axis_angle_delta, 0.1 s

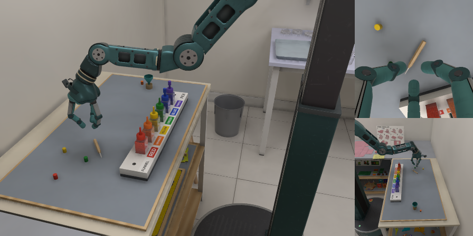R 569 211 115, -1 0 -100, -73 -68 1, 27, tips 0 -22 152, 19 11 152, -19 11 152. Base. Camera -29 949 706, 30 -79 -54, -93 -36 -1

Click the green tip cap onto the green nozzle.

position: -0.9 5.5 -1.0; rotation: 0.04 -0.11 0.99 4.8; gripper: 2.8; thumb: 0.0 0.0 0.0; index: 0.0 0.0 0.0; middle: 0.0 0.1 0.0
base: 0.0 0.0 0.0
